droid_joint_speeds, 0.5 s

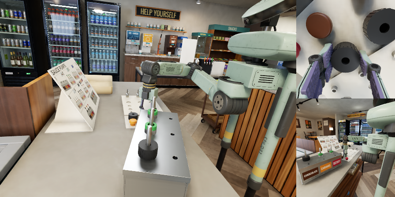R joints 80 100 -77 125 106 -94 -18, 590 -104 26, 0 0 -100, 90 -43 0, 46. Torso joints 605. Base. Camera 607 688 397, -2 -94 -34, -100 -1 8

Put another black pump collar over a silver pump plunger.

[-0.01, 0.04, 0.11, -0.05, 0.10, -0.08, -0.01, 0.69, 0.000, 0.000, 0.000, 0.000]
